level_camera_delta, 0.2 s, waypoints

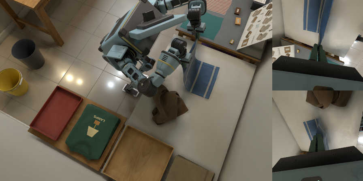R 270 1251 673, 29 94 -15, -84 33 44, 3. L 383 1250 898, 29 94 -16, -84 33 44, 5. Base. Camera 1543, -4 93 37, 100 4 0

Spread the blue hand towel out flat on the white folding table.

R478520512505500510497 L478519512505500509501 B500500500
